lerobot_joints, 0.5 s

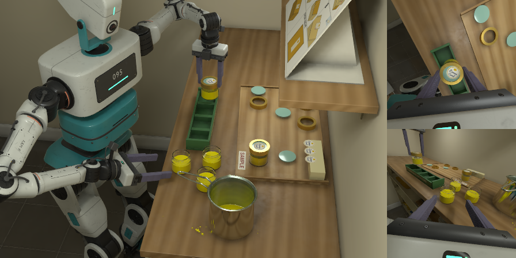R joints 68 70 -113 139 -41 -14 -84, 339 -41 69, 41 84 -34, 90 -44 1, 92. L joints 98 103 -82 136 100 -102 -45, 254 405 137, 1 0 -100, 98 20 1, 70. Torso joints 368. Base. Camera 1200 -1109 1290, -44 65 -61, 83 55 -1
{"right_j1.pos": 67.8, "right_j2.pos": 69.7, "right_j3.pos": -113.3, "right_j4.pos": 138.8, "right_j5.pos": -41.2, "right_j6.pos": -13.9, "right_j7.pos": -84.4, "right_grip.pos": 72, "left_j1.pos": 98.5, "left_j2.pos": 103.5, "left_j3.pos": -82.3, "left_j4.pos": 135.7, "left_j5.pos": 99.8, "left_j6.pos": -102.3, "left_j7.pos": -45.3, "left_grip.pos": 54, "t1.pos": 367.9, "forward.pos": 0.0, "left.pos": 0.0, "turn_left.pos": 0.0}

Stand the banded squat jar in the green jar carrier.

{"right_j1.pos": 67.7, "right_j2.pos": 69.7, "right_j3.pos": -113.3, "right_j4.pos": 138.8, "right_j5.pos": -41.3, "right_j6.pos": -13.9, "right_j7.pos": -84.3, "right_grip.pos": 72, "left_j1.pos": 98.6, "left_j2.pos": 103.4, "left_j3.pos": -82.2, "left_j4.pos": 135.7, "left_j5.pos": 99.9, "left_j6.pos": -102.5, "left_j7.pos": -45.2, "left_grip.pos": 47, "t1.pos": 368.0, "forward.pos": 0.0, "left.pos": 0.0, "turn_left.pos": 1.7}
